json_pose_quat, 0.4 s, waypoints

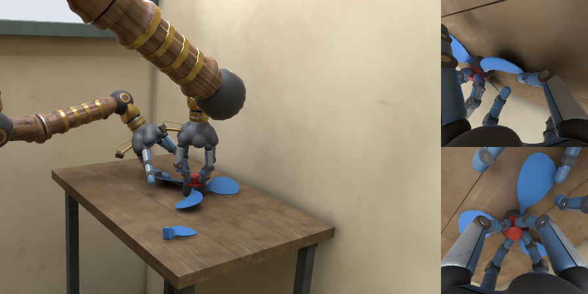R 661 107 58, -1 0 -100, 100 0 -1, 27, tips 0 -24 178, 23 -8 177, 9 22 177, -23 9 177. L 659 237 36, 41 -52 -75, -45 60 -66, 29, tips 0 24 178, 146 0 157, 0 -25 179, -143 0 160. Base. Camera -171 -1041 550, 60 75 -27, 79 -61 7
{"right": {"position": [0.661, 0.107, 0.058], "rotation": [0.002, -0.708, -0.707, 0.003], "gripper": 0.027, "thumb": [0.000, -0.024, 0.178], "index": [0.023, -0.008, 0.177], "middle": [0.009, 0.022, 0.177], "ring": [-0.023, 0.009, 0.177]}, "left": {"position": [0.659, 0.237, 0.036], "rotation": [0.117, -0.297, 0.887, -0.334], "gripper": 0.029, "thumb": [0.000, 0.024, 0.178], "index": [0.146, 0.000, 0.157], "middle": [0.000, -0.025, 0.179], "ring": [-0.143, 0.000, 0.160]}, "base": [0.000, 0.000, 0.000]}

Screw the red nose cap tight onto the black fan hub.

{"right": {"position": [0.664, 0.107, 0.057], "rotation": [0.001, -0.657, -0.754, 0.000], "gripper": 0.030, "thumb": [0.000, -0.025, 0.178], "index": [0.024, -0.008, 0.178], "middle": [0.008, 0.024, 0.177], "ring": [-0.024, 0.009, 0.177]}, "left": {"position": [0.657, 0.235, 0.035], "rotation": [0.112, -0.301, 0.886, -0.335], "gripper": 0.036, "thumb": [0.000, 0.030, 0.180], "index": [0.146, 0.000, 0.158], "ring": [-0.147, 0.000, 0.157]}}
